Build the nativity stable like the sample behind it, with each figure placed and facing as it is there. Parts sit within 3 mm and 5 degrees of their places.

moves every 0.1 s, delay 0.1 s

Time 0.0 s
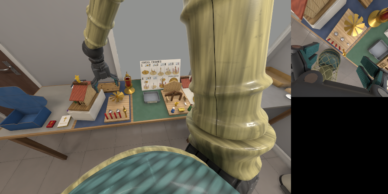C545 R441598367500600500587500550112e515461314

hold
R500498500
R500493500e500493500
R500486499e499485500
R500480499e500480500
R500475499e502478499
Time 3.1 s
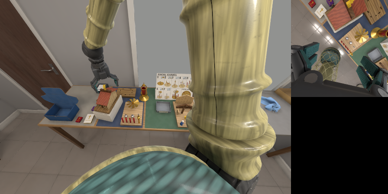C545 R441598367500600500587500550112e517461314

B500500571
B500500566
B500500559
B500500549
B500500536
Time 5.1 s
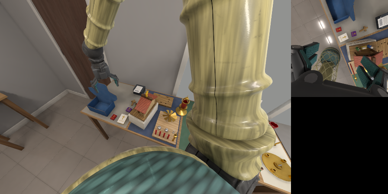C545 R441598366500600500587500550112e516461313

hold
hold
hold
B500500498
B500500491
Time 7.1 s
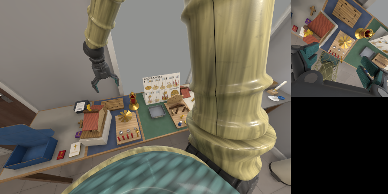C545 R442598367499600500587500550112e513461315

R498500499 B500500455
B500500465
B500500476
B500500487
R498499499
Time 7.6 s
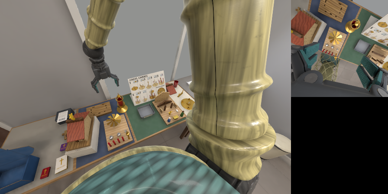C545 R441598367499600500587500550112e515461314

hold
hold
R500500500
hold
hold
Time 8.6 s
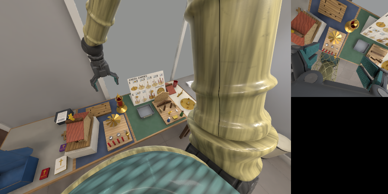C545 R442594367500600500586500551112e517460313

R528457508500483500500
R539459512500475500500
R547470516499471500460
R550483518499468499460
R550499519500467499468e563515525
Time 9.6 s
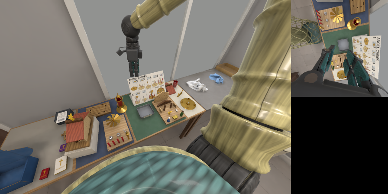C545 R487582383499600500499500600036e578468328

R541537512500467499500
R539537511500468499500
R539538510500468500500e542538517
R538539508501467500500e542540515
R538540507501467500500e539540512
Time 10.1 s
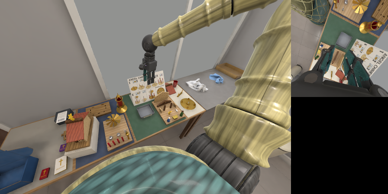C545 R510602390499600499441500581036e602487339

R537540507500468500500e536539509
R536541506500468499500e534539507
R535541506501467499500e532539505
R534542506501467500500e530539503
R533543505500468500500e527538501
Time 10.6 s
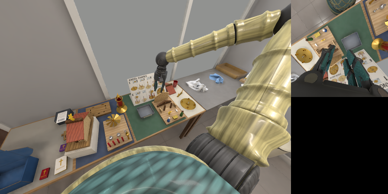C545 R530625394500600500405500530036e623510343

R531544505500468500500e524537501
R529546505501468500500e521536501
R528551504501470499500e516534503
R526555502500474499500e511532505
R519551502500482500500e504526508
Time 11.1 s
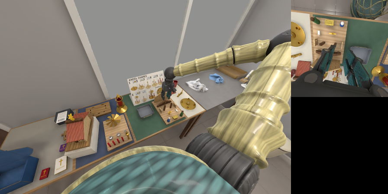C545 R547652396500600500404500472036e635531344

R511544502501490500500e499520510
R504531500501496500500e497513509
R500518499e496507507
R499507499e498502503
Re499501501
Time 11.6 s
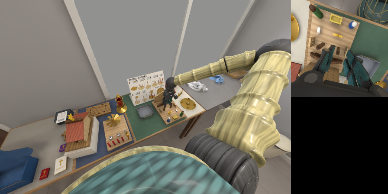C545 R551671397500600500409500459036e635541349

hold
hold
hold
hold
hold
R499498499
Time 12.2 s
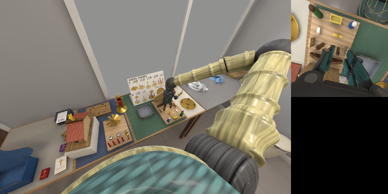C545 R551671397500600500409500459036e635541349

hold
hold
hold
R500503501500499500500
R500508503
R500514502
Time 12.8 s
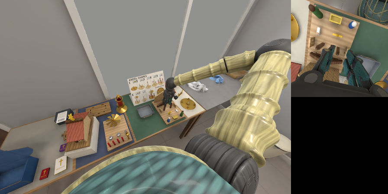C545 R551671397500600500409500459036e635541349

R499519500e493507509
R499522500e492509510
R500523500e492509510
R500523500e492508510
R500522499e491507510
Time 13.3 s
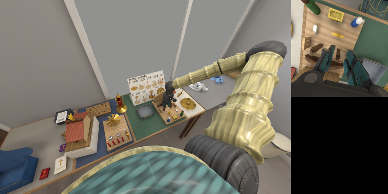C545 R551681398500600500409500458036e631544355

R499517499e491506509
R499511499501500500464e496505505
R500505499
hold
R499499500500500500500
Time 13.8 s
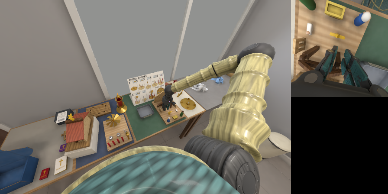C545 R551690397500600500409500459013e627547358

R499498500
R499493500
R499486499
R499474499e511492488
R496462498e514489484
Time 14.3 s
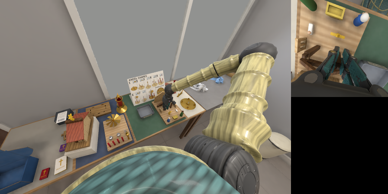C545 R551687397500600500409500459013e628546357

R483454497e504482490
R469452495e489474500
R454459493e472470512
R444468492e459471521
R439477491e451474525
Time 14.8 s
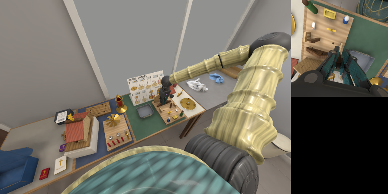C545 R538664396500600501409500459013e625534355

R437483490e447479525
R437488490e444482524
R437491491e442485523
R436494491e441489521
R435495490e439491518
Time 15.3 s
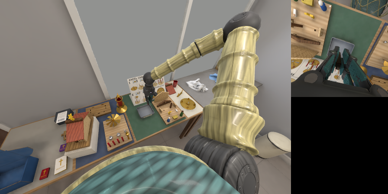C545 R505656391501600500409501458013e595522368

R435495489e439494515
R435495489e440496512
R436496490e441498509
R436496491e442499506
R435496492e442501504
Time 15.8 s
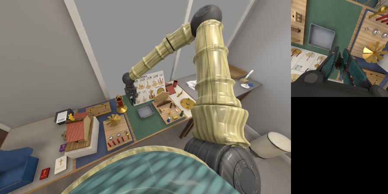C545 R470653385501600500409501459013e562518376

R435497493e444505503
R435498495e445509502
R435500497e445512500
R435502500e445515498
R435504503e446518497
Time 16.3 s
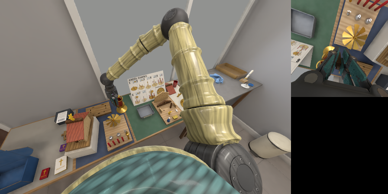C545 R435652382500600500409500458013e530521378

R434505505e447522496
R435507506e448525494
R436509508e448528492
R437512509e449531490
R437516509e448535487
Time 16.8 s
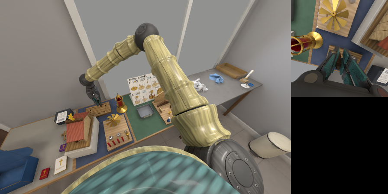C545 R399655385501600499409500458013e501534375

R439521509e448539484
R444529509e451546483
R452536509e455550482
R467540507e466544484
R483539505e478537490
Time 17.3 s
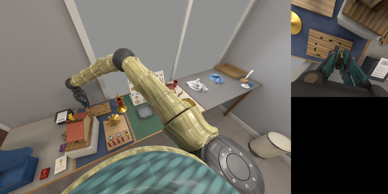C545 R368668389501600499409500458013e473558366

R494530503e490524495
R500519502e495513498
R502509502e499507501
hold
hold
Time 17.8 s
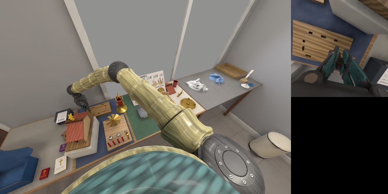C545 R363682390500600500409500458013e467570363

hold
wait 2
R501500501
hold
R501500501
hold
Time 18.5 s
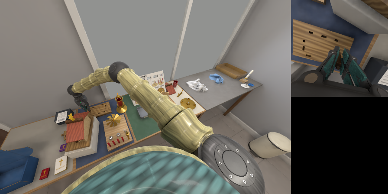C545 R363682390500600500409500459013e467570363

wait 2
R500500500
R500502499
R500504499
R499505499
R499505500
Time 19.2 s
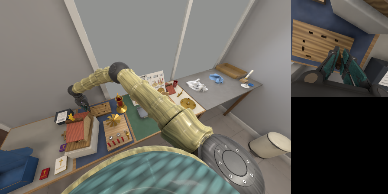C545 R363683390500600500409500459013e467571363

R500505499500500501500
R500505499
R501505500
R500505500
R500505500
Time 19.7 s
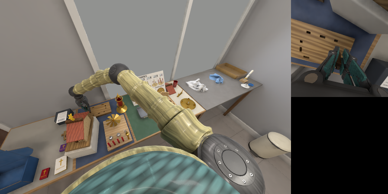C545 R363686390499600500409499459013e467573363

R500505499
R500504499
R500504500
R500505500
R500504500
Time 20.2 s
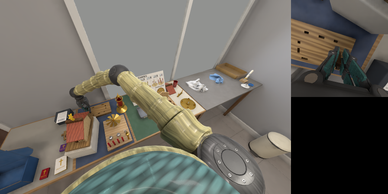C545 R363689390499600500409499459013e466574363

hold
hold
R500502500499500500517
R500500500
hold
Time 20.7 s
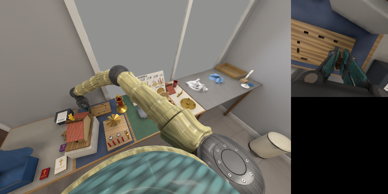C545 R363689390499600500409499459018e466575363

R500497500
R500492500
R500485500
R500472500
R503461499500500500506e508473506
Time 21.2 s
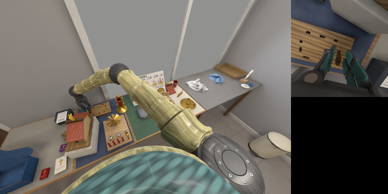C545 R363685390499600499409499459030e467572363

R512452498e519461510
R525451495e528454514
R540456493e540450517
R551466491e546453517
R558474490499500499500e549458516
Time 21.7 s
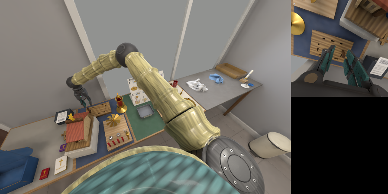C545 R376661388498600500409498459036e480550369

R561481490e550462513
R563485491e551467511
R563489492e552473510
R564491494e552476508
R565493496e553478506
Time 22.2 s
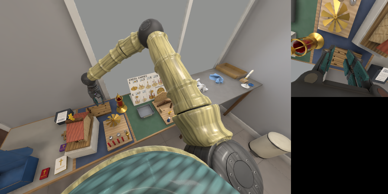C545 R409651383498600500409498459036e508529376

R565494498e554482504
R565494499e555485502
R564495502e556488501
R564496505e558491500
R565497507e558492497
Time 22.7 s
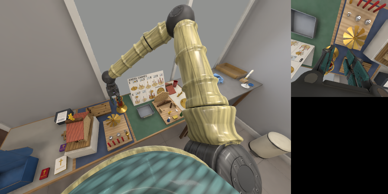C545 R444648383498600500409498459036e538518377

R565497509500500498500e559496495
R564497512e560500494
R563498514e561502491
R563499515e561505489
R562500515e561509487
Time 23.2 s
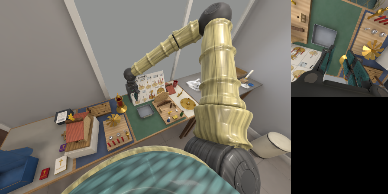C545 R479646389499600500409499459036e572516374

R563501515
R563502515
R563502515e560516478
R563502514e561520475
R564504513e558523473
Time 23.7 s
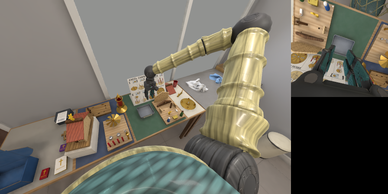C545 R513646397499600500409499459036e606523364

R564507513e556527471
R563510512e554532469
R561512510e550536468
R555516508e542536471
R547519507
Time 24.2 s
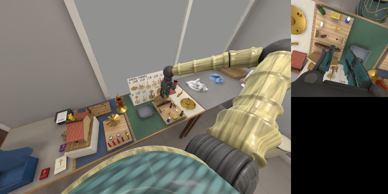C545 R547651403499600500409499459036e637540347

R542525506e517512484
R540537505e500488496
R535545504e488480507
R522548502
R510547500
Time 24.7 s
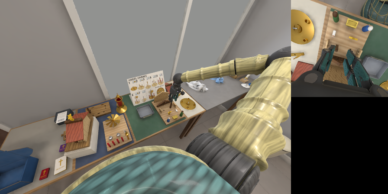C545 R567670405500600500409500459036e643544340

R503542499e498526511
R501534500e493518513
R501524500e489503513
R500515500
R500507500
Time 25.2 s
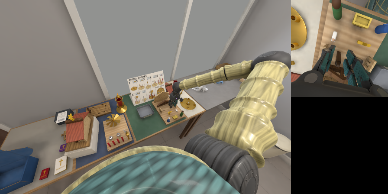C545 R570689406501600500409500459036e640552348

hold
hold
hold
hold
R499499499
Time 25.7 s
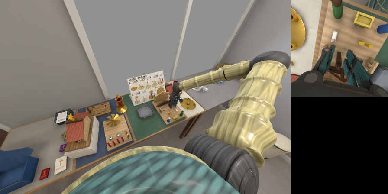C545 R570690406500600500409500459036e639552349

R498499498
R498499498
hold
hold
hold
R500499500500500500464
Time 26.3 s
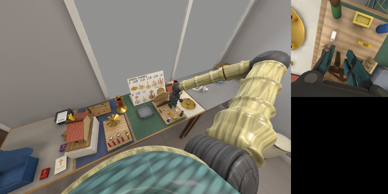C545 R570690406500600500409500459036e639552349

hold
hold
hold
hold
R500494499
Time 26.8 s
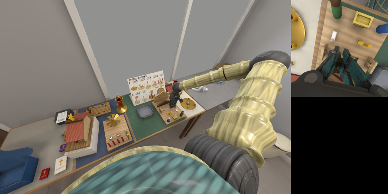C545 R570690406500600500409500459013e639552349

R499486499
R498474499e508491489
R494464499e507486488
R480458496e498478495
R465457494e485473506
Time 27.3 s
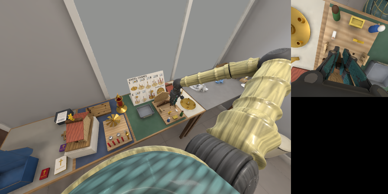C545 R567677405500600500409500459013e641548345

R451463491e477473514
R444470489e469475520
R439475488e462475524
R438479488e458476525
R438483487e456477524
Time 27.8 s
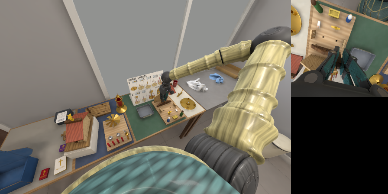C545 R539660400501600500409501459013e626532353

R438485487e453480523
R439487487e450482522
R439488487e448483520
R437489486e446484518
R437489485e445487516
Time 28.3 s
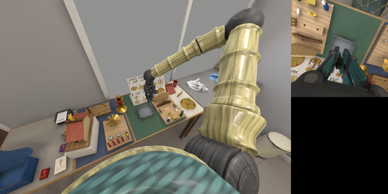C545 R506652393501600500409501459013e598520366

R437490485e444489514
R437492486e443491511
R437494487e443494509
R436494488e443497508
R435495488e443499506
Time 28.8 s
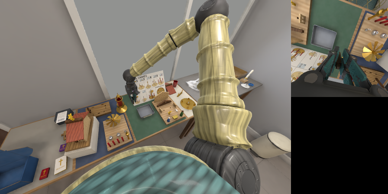C545 R472648386501600500409501459013e567514373

R435497490e443502504
R436499493e444506503
R436502497e445510503
R436506503e446515502
R436509509e447520501
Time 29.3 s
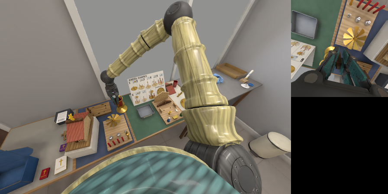C545 R437647382501600499409500459013e535516376

R439513516e450527502
R443519524e454534503
R450527531e458540503
R457533535e462544503
R466541535e467548503
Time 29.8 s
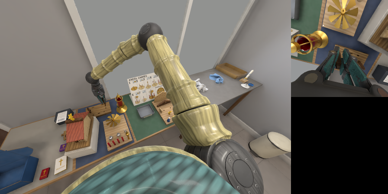C545 R407658394501600499409500459013e508532377

R475547531
R486548521
R494542512
R498530506
R501519503
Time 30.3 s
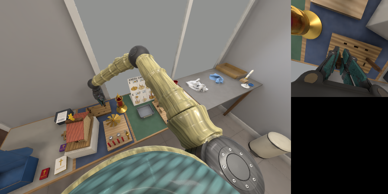C545 R397681405500600499409500459013e494555377

R501509501
hold
hold
hold
hold
R501500501
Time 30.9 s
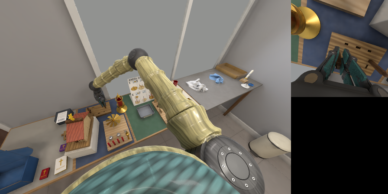C545 R397684405500600500409500459013e492559377

hold
R501500501
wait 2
R500500499
hold
R500501500500500501500
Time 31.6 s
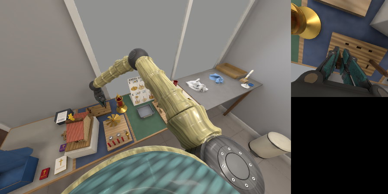C545 R397685406500600500409500459013e493559378

R500503500
R500505500
R500505500
R500505499
R500505499e502505501
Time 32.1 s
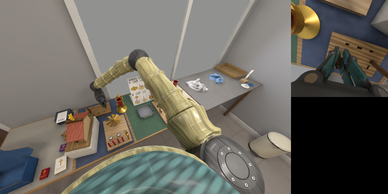C545 R397687406499600500409499459013e493560378

R500505500
R500505500
R500505500
R500504499
hold
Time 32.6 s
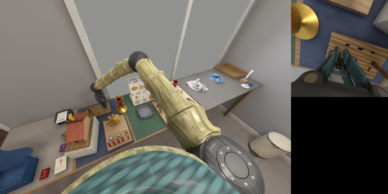C545 R397689406499600500409499459013e493562378

R500503500
hold
hold
R500502500500500501517
R500501500
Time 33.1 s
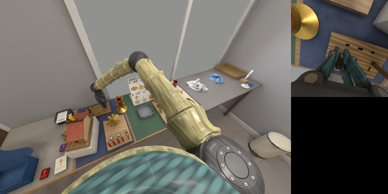C545 R397689406499600500409499459013e492562378

R500500500
R500497500
R500491499
R500484499
R500471500
